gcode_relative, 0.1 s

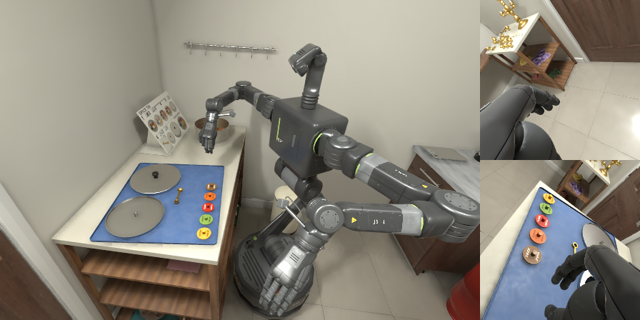R 316 -281 152, 0 0 -100, 61 79 0, 28, tips 15 25 125, 23 68 126, 6 68 125, -10 40 66, -21 39 60. L 376 452 168, 0 0 -100, -94 -34 0, 96, tips 15 12 123, 21 -106 124, 4 -106 125, -13 -107 122, -28 -104 102. Base. Camera 620 681 747, -37 -75 -55, -91 41 5

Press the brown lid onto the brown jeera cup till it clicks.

T1 G91 G1 X7.5 Y22.5 Z-4.9 A-0.1 B-0.1 C1.4 S27.5
